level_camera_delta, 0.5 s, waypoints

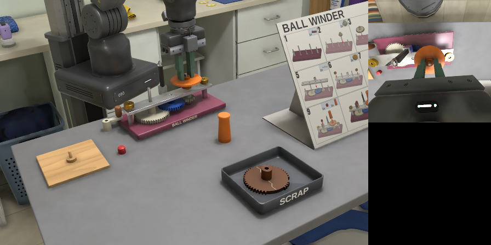R -26 434 1055, 0 100 -1, 84 0 55, 21. Camera 543, -3 48 87, 100 7 0

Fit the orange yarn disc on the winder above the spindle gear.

R500505500500500500521
